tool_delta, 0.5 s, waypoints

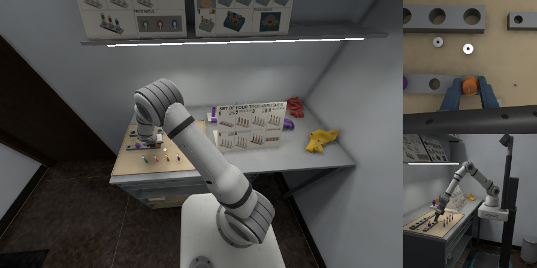R -290 717 507, -7 92 39, 98 0 18, 28. Base. Camera 759, 0 77 63, 100 0 0

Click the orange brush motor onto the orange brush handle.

R521506461500500501472
